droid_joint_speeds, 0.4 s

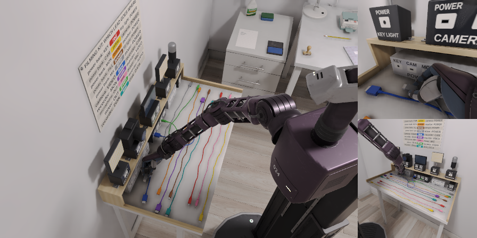R joints 5 47 -34 55 2 9 106, 446 -395 802, 41 50 -77, 79 -62 2, 4, tips 15 27 105, 15 50 106, 5 37 53, -8 34 48, -17 32 45. Torso joints 823. Base. Camera 555 289 2048, -22 -58 -78, -93 36 0

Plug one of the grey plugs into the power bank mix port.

[-0.70, -0.57, 1.32, 0.89, -0.43, -1.15, 0.02, 1.00, 0.000, 0.000, 0.000, -0.002, 0.001, 0.003, 0.000, 0.000, 0.000, 0.000, 0.000, 0.000, 0.000, 0.000, 0.000, 0.001, 0.000, 0.000, 0.000]
